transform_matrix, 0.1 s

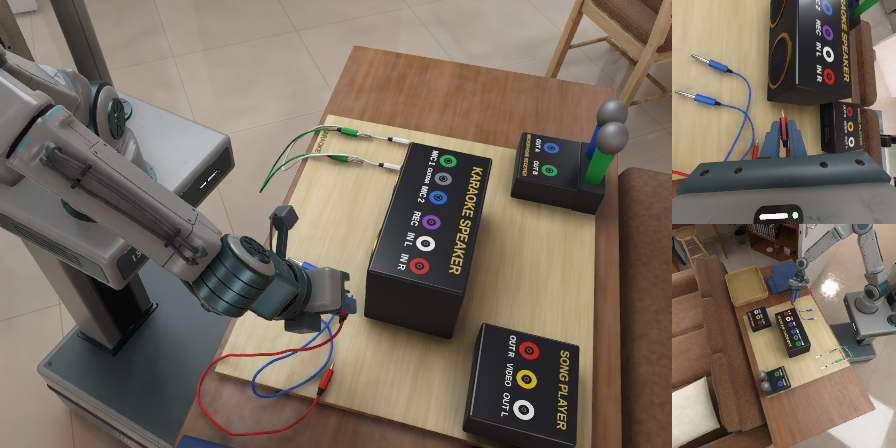R 567 -62 138, 31 53 -79, 82 27 50, 11. Base. Camera 769 -446 845, -31 55 -77, 87 49 0
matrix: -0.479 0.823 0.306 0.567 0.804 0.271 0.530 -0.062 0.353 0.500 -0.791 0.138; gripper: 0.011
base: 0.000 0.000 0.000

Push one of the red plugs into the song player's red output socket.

matrix: -0.681 0.645 0.346 0.598 0.712 0.473 0.518 -0.050 0.171 0.600 -0.782 0.151; gripper: 0.000
